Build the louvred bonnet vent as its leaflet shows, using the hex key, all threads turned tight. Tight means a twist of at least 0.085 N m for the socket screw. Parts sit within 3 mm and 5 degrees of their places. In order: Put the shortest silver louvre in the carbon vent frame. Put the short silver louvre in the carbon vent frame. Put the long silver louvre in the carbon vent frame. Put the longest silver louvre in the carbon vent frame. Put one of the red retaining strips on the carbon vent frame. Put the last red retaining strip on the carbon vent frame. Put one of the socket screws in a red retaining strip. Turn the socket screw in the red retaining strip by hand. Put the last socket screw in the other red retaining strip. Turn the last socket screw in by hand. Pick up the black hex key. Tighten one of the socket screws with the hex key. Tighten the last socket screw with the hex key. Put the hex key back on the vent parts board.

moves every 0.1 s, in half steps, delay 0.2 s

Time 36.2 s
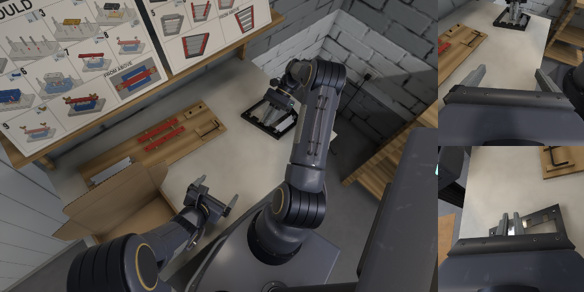C561 R559723398456567440436524573011e579633374 L513704323544554571585500447110e474601253

hold
hold
hold
hold
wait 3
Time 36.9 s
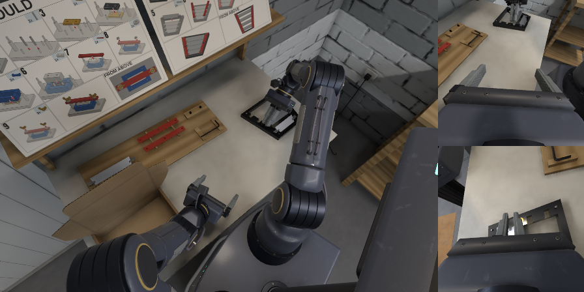C561 R559725398456567440436524573011e579634374 L513704323544554571585500447110e474601253

R501500498
R501502498
R501504498
R503502499
R504500501
R503500503
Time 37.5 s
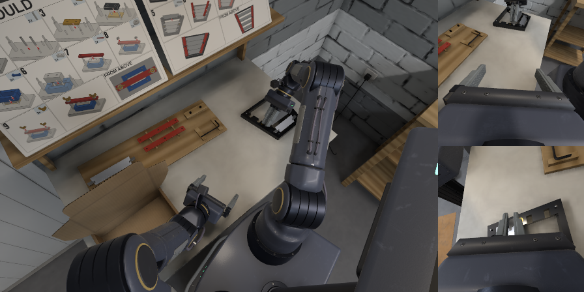C561 R559726398456567440436524573011e579635374 L513704323544554571585500447110e474601253

R502500501502500501500
R501502498503500499500
R501502496
R501502498504500499500
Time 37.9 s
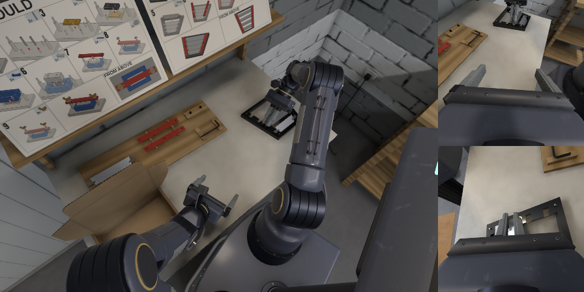C561 R559726399457568440436524573011e579635374 L513704323544554571585500447110e474601253

R501502498511500506500
R501500498518500514500
R501498496525500521500
R501498496525500521500
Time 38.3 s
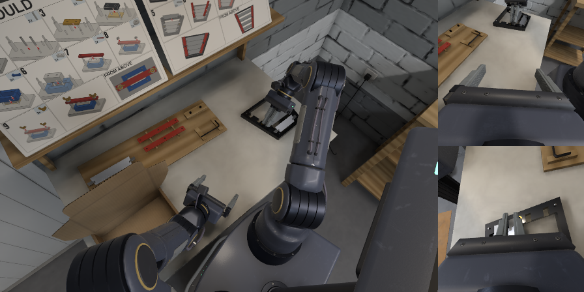C561 R560727399453569445436515575011e581633373 L513704323544554571585500447110e474601253

R501500496516500516500
R501502496503500509500
R501504496
R501502496497500503500
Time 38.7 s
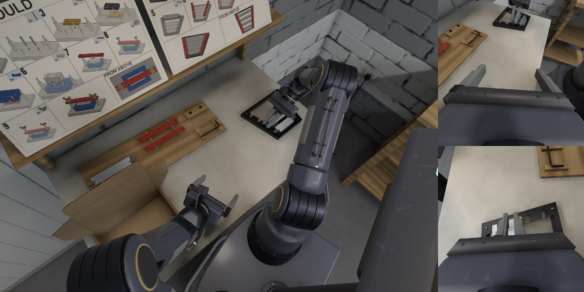C561 R560727398445569453435499576011e585631371 L513704323544554571585500447110e474601253

hold
R501498498
hold
hold
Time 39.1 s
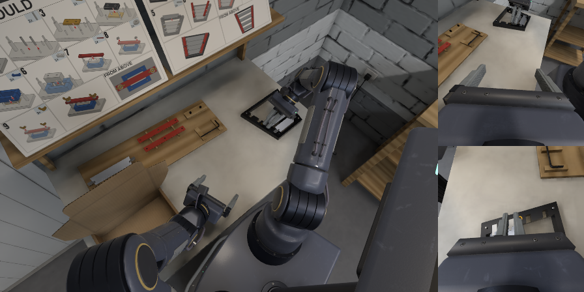C561 R560728398444568452435500576011e585632371 L513704323544554571585500447110e474601253

R501498496500500500510
R501498496500500500504
hold
hold
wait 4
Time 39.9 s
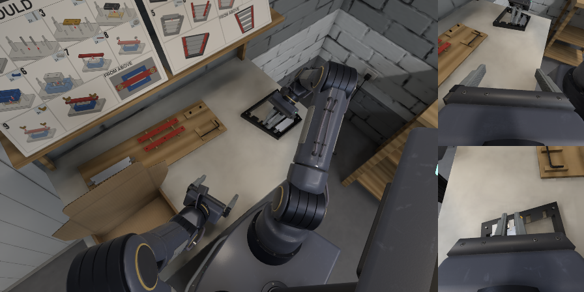C561 R560728398444568452435500576015e585632371 L513704323544554571585500447110e474601253

hold
R499494497
R499488497
R493476496
R483466493500500500509
R461468483
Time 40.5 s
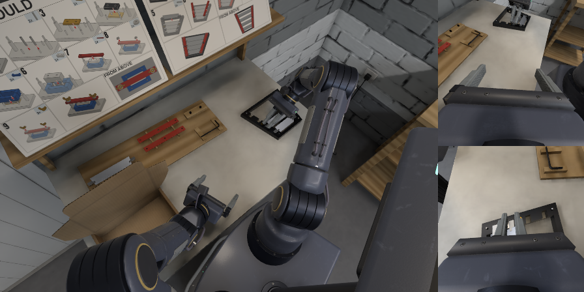C561 R559726398444567452435500576015e585631371 L513704323544554571585500447110e474601253

R437478473
R416490466500502500500
R405496463
R399498461503502499500
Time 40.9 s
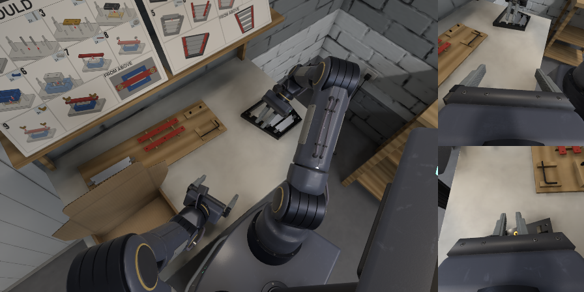C561 R547721394444568452435500576024e581624368 L513704323544554571585500447110e474601253

R401496462
R399496461
R403498462500502500500
R401498462e460492500
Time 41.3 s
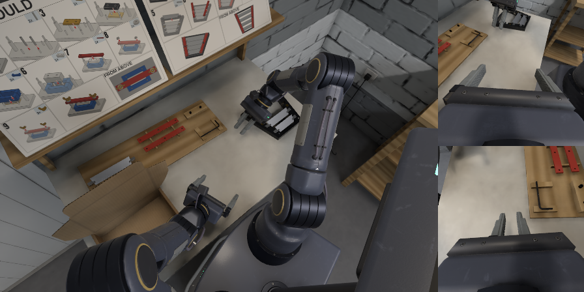C561 R526721385444568453436500577024e574620366 L513704323544554571585500447110e474601253

R401498462e456494500
R401498462
R402498460503502499500
R402496460
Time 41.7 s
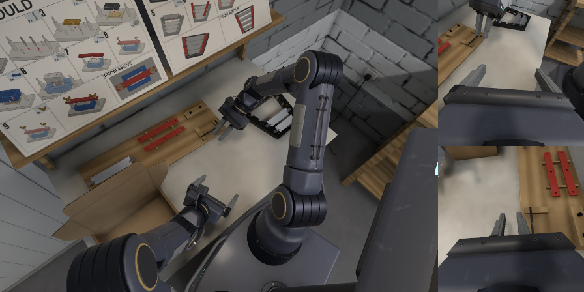C561 R502721377444569454436500577024e566619366 L513704323544554571585500447110e474601253

R398498456
R405500456500502500500
R406500453
R405500450
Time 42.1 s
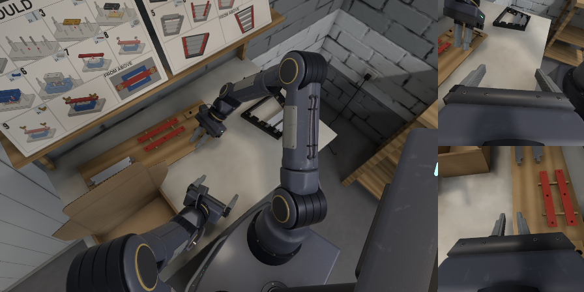C561 R481721368444569455437500578024e556619366 L513704323544554571585500447110e474601253

R405500450
R407500451502502501500
R407500451
R405498450501502498500e429510485
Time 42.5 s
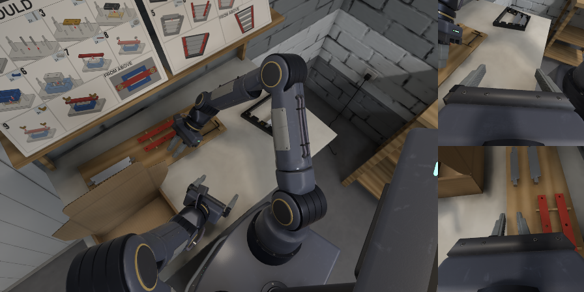C561 R464722359444569455438500578024e545622366 L513704323544554571585500447110e474601253

R407500451501502498500e425512480
R409500451e428514477
R409502451502502501500
R407500449
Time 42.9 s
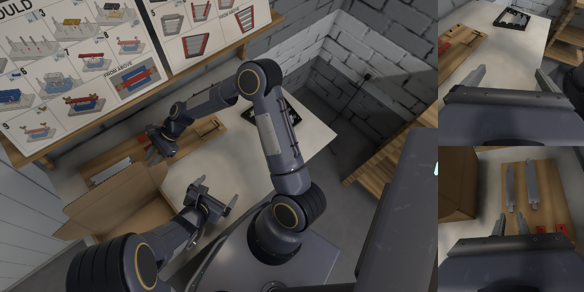C561 R443722348444570456438500579024e530625362 L513705323544554571585500447110e474601253

R409500445
R416500441
R421500432502502501500
R431498429
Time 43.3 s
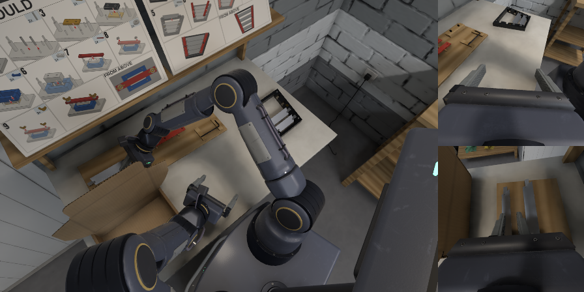C561 R424723337444570456439500579024e515629355 L513704323544554571585500447110e474601253

R438498432500502500500
R452498447
R469500467
R487498483
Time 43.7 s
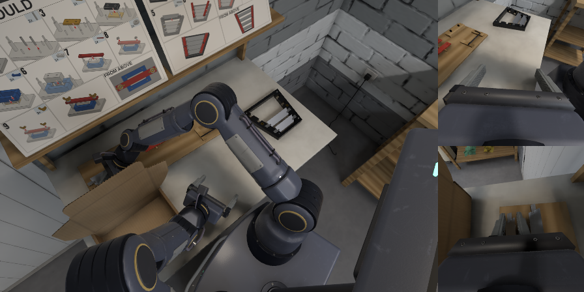C561 R410723323444571457440500580024e505631346 L513704323544554571585500447110e474601253

hold
R503498499
hold
hold
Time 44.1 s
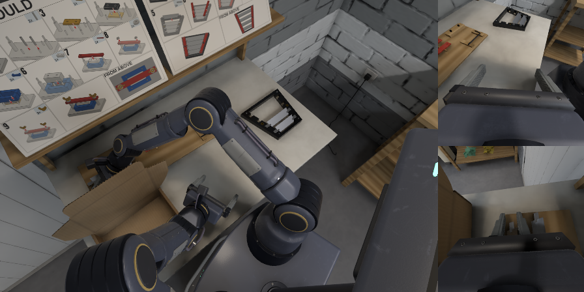C561 R409723321443570457440500580024e503632345 L513704323544554571585500447110e474601253

hold
hold
hold
R504500499
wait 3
R501504498
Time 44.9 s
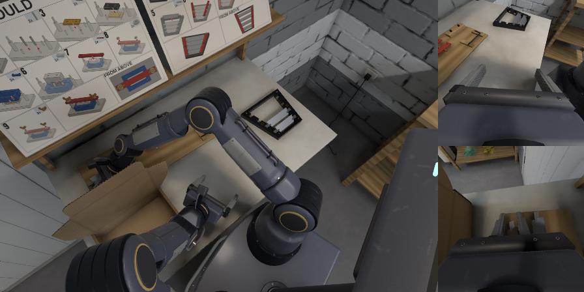C561 R409723322443570457440500580024e503632345 L513704323544554571585500447110e474601253

R501510498
R501520498
R501524498e487516496
R501520498e489512494
R501512496e492510498
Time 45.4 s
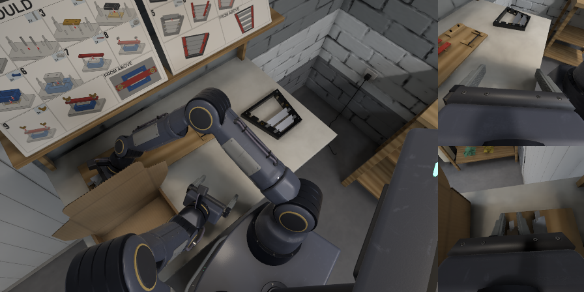C561 R409726321443570457440500580024e502634346 L513704323544554571585500447110e474601253

Re497506501
hold
hold
R501498498503500499476
